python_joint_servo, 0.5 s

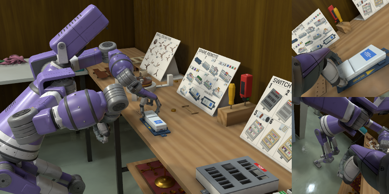R joints 128 125 -77 115 133 -113 -97, 168 -439 138, 0 0 -100, -17 99 0, 0, tips 17 41 104, 20 51 106, 6 44 65, -10 42 58. L joints 135 15 -103 112 56 -82 102, 505 -57 49, 3 0 -100, -100 3 -3, 49, tips 15 -12 125, 24 -76 125, 7 -77 125, -10 -42 56. Torso joints 292. Base. Camera -75 -1527 696, 34 88 -34, 93 -37 -3
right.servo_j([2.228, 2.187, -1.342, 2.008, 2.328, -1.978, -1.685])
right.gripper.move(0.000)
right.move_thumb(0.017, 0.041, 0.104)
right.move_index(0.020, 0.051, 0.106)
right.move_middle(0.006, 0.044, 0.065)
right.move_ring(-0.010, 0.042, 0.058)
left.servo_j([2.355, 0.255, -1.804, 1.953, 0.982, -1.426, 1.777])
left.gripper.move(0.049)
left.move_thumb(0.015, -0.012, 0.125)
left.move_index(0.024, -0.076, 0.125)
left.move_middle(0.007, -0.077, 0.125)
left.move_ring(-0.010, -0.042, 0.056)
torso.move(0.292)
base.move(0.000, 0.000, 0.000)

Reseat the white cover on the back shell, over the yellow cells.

right.move_thumb(0.017, 0.038, 0.105)
right.move_index(0.019, 0.054, 0.107)
right.move_middle(0.007, 0.045, 0.063)
right.move_ring(-0.010, 0.042, 0.056)
left.servo_j([2.352, 0.254, -1.806, 1.951, 0.982, -1.426, 1.778])
left.gripper.move(0.035)
left.move_thumb(0.016, -0.026, 0.123)
left.move_index(0.023, -0.070, 0.124)
left.move_middle(0.006, -0.069, 0.123)
left.move_ring(-0.010, -0.042, 0.057)
